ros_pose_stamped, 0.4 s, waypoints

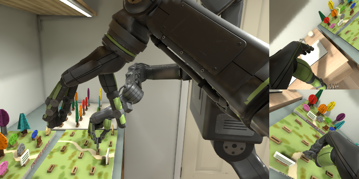R 454 32 917, 13 4 -99, 97 20 14, 0, tips 15 40 123, 23 52 125, 6 52 125, -10 43 56, -22 42 51. L 358 360 1141, 0 0 -100, -100 0 0, 96, tips 15 12 123, 21 -106 124, 4 -106 125, -13 -107 122, -28 -104 102. Base. Camera 239 682 1282, 12 -96 -24, -99 -13 2
right_pose: {position: {x: 0.4536, y: 0.0317, z: 0.9169}, orientation: {x: 0.631, y: 0.773, z: 0.059, w: 0.038}}
right_gripper: {position: 0.0000}
right_thumb: {thumb_x: 0.0152, thumb_y: 0.0398, thumb_z: 0.1235}
right_index: {index_x: 0.0226, index_y: 0.0524, index_z: 0.1253}
right_middle: {middle_x: 0.0061, middle_y: 0.0517, middle_z: 0.1253}
right_ring: {ring_x: -0.0100, ring_y: 0.0428, ring_z: 0.0560}
right_little: {little_x: -0.0218, little_y: 0.0417, little_z: 0.0505}
left_pose: {position: {x: 0.3585, y: 0.3604, z: 1.1405}, orientation: {x: 0.707, y: -0.707, z: -0.001, w: 0.001}}
left_gripper: {position: 0.0960}
left_thumb: {thumb_x: 0.0150, thumb_y: 0.0120, thumb_z: 0.1231}
left_index: {index_x: 0.0211, index_y: -0.1056, index_z: 0.1242}
left_middle: {middle_x: 0.0040, middle_y: -0.1062, middle_z: 0.1253}
left_ring: {ring_x: -0.0126, ring_y: -0.1069, ring_z: 0.1215}
left_little: {little_x: -0.0282, little_y: -0.1044, little_z: 0.1022}
base: {forward: 0.0000, left: 0.0000, turn_left: 0.000}

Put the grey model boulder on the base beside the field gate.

right_pose: {position: {x: 0.4531, y: 0.0316, z: 0.9053}, orientation: {x: 0.630, y: 0.774, z: 0.060, w: 0.037}}
right_gripper: {position: 0.0002}
right_thumb: {thumb_x: 0.0192, thumb_y: 0.0768, thumb_z: 0.1024}
right_index: {index_x: 0.0186, index_y: 0.0313, index_z: 0.1143}
right_middle: {middle_x: 0.0041, middle_y: 0.0311, middle_z: 0.1124}
right_ring: {ring_x: -0.0105, ring_y: 0.0423, ring_z: 0.0565}
right_little: {little_x: -0.0211, little_y: 0.0409, little_z: 0.0512}
left_pose: {position: {x: 0.3585, y: 0.3607, z: 1.1405}, orientation: {x: 0.707, y: -0.707, z: -0.001, w: 0.000}}
